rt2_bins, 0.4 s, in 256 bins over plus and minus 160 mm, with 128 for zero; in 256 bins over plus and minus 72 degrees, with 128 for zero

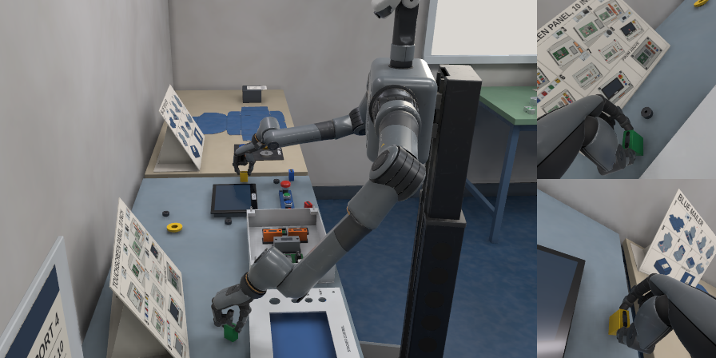R 584 -423 45, 1 0 -100, 95 -31 1, 11, tips 13 27 123, 25 65 125, 6 44 71, -13 41 62. L 435 512 45, 0 -1 -100, -100 3 0, 11, tips 12 -28 122, 25 -65 124, 6 -44 70, -13 -40 62. Base. Camera 183 1589 928, 14 -90 -41, -99 -15 1

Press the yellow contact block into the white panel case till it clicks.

0 128 128 142 128 128 128 255 127 113 134 129 141 135 128 128 125 128 128 125 128 128 142 128 128 128 255 128 140 134 129 116 135 128 128 126 128 128 126 128 128 128
